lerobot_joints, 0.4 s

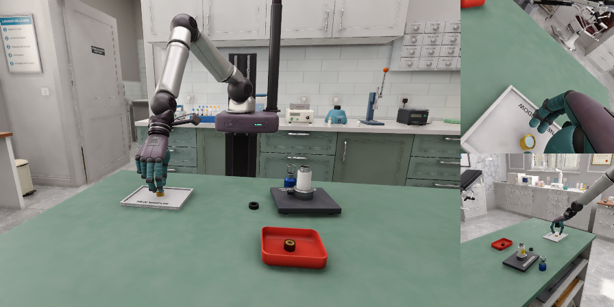R joints 44 53 27 93 -7 5 -29, 610 -174 878, 0 0 -100, 100 5 0, 32, tips 15 23 125, 24 70 125, 6 71 126, -10 40 66, -22 39 59. Torso joints 718. Camera 1222 89 1131, -96 -11 -25, -11 99 1
{"j1.pos": 43.5, "j2.pos": 52.7, "j3.pos": 27.0, "j4.pos": 93.4, "j5.pos": -7.2, "j6.pos": 5.4, "j7.pos": -28.6, "grip.pos": 34, "thumb_x.pos": 14.6, "thumb_y.pos": 23.2, "thumb_z.pos": 124.6, "index_x.pos": 23.5, "index_y.pos": 70.3, "index_z.pos": 125.5, "middle_x.pos": 6.4, "middle_y.pos": 70.6, "middle_z.pos": 125.6, "ring_x.pos": -9.9, "ring_y.pos": 40.5, "ring_z.pos": 66.1, "little_x.pos": -21.6, "little_y.pos": 39.4, "little_z.pos": 59.4, "t1.pos": 718.2}

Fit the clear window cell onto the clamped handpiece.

{"j1.pos": 43.4, "j2.pos": 54.4, "j3.pos": 26.8, "j4.pos": 93.0, "j5.pos": -7.5, "j6.pos": 4.3, "j7.pos": -28.9, "grip.pos": 33, "thumb_x.pos": 14.8, "thumb_y.pos": 22.8, "thumb_z.pos": 124.6, "index_x.pos": 23.5, "index_y.pos": 70.5, "index_z.pos": 125.5, "middle_x.pos": 6.3, "middle_y.pos": 70.8, "middle_z.pos": 125.5, "ring_x.pos": -9.9, "ring_y.pos": 40.6, "ring_z.pos": 66.1, "little_x.pos": -21.4, "little_y.pos": 39.4, "little_z.pos": 59.4, "t1.pos": 718.2}
